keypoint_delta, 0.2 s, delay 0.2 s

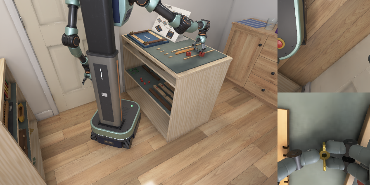R 529 664 1419, 0 100 0, 66 0 -75, 7, tips 0 -14 129, 12 10 131, -12 9 130. L -473 991 1356, -6 100 1, -95 -6 29, 126, tips 0 75 145, 12 -74 147, -12 -74 147. Base. Camera 1480, 0 62 78, 100 0 0

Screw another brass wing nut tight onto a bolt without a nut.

R500486500503499496494499506t500505497i500496498m500497498 L500500500 B500500500
